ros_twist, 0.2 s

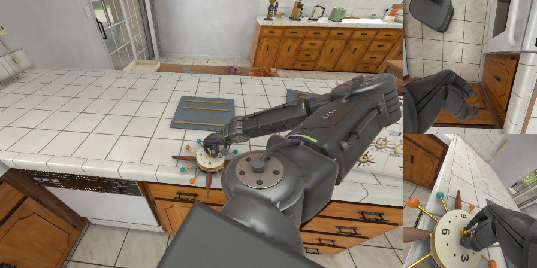R 271 -494 68, 0 0 -100, 99 -15 0, 12, tips 13 22 105, 12 57 105, 6 37 59, -8 33 53, -18 34 48. L 382 714 170, 28 85 -44, 16 41 90, 21, tips 10 -18 104, 17 -47 105, 0 -56 107, -8 -34 51, -18 -31 46. Base. Head -62 43. Camera 90 -73 604, 35 -64 -68, -88 -47 0

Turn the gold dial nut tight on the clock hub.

right_twist: {linear: {x: 0.000, y: 0.000, z: 0.000}, angular: {x: 0.00, y: 0.00, z: 0.00}}
right_gripper: {position: 0.015}
right_thumb: {thumb_x: -0.044, thumb_y: 0.006, thumb_z: -0.005}
right_index: {index_x: 0.029, index_y: -0.005, index_z: -0.005}
right_middle: {middle_x: 0.000, middle_y: 0.000, middle_z: 0.000}
right_ring: {ring_x: 0.000, ring_y: 0.000, ring_z: 0.000}
right_little: {little_x: 0.000, little_y: 0.000, little_z: 0.000}
left_twist: {linear: {x: 0.000, y: 0.000, z: 0.000}, angular: {x: 0.00, y: 0.00, z: 0.00}}
left_gripper: {position: 0.021}
left_thumb: {thumb_x: 0.000, thumb_y: 0.000, thumb_z: 0.000}
left_index: {index_x: 0.000, index_y: 0.000, index_z: 0.000}
left_middle: {middle_x: 0.000, middle_y: 0.000, middle_z: 0.000}
left_ring: {ring_x: 0.000, ring_y: 0.000, ring_z: 0.000}
left_little: {little_x: 0.000, little_y: 0.000, little_z: 0.000}
cmd_vel: {linear: {x: 0.000, y: 0.000}, angular: {z: 0.00}}
head: {pan: 0.00, tilt: 0.00}
